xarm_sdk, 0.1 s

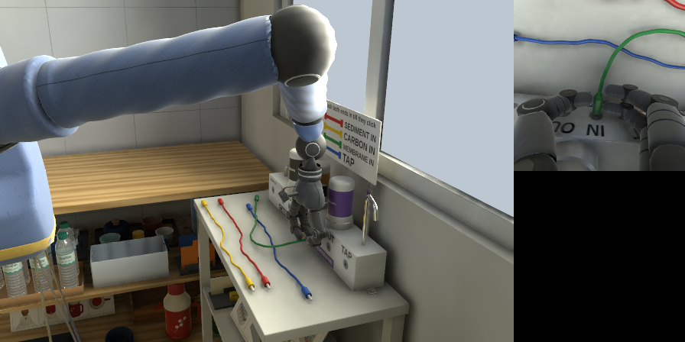R 769 -255 46, 0 0 -100, 13 99 0, 15, tips 0 -21 159, 15 17 161, -15 17 160. Base. Camera 111 -1188 641, 45 83 -33, 88 -48 0
arm.set_servo_cartesian([768.6, -255.2, 46.0, 179.9, -0.1, 172.7])
arm.set_gripper_position(86)
arm.move_thumb(0.0, -21.1, 158.6)
arm.move_index(15.2, 16.9, 160.6)
arm.move_middle(-15.2, 16.7, 160.3)
base.move(0.0, 0.0, 0.0)

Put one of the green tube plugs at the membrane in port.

arm.set_servo_cartesian([765.6, -254.7, 45.7, 179.9, -0.2, 172.7])
arm.set_gripper_position(104)
arm.move_index(15.2, 19.2, 160.6)
arm.move_middle(-15.2, 19.1, 160.3)
base.move(-0.1, 0.0, 0.0)
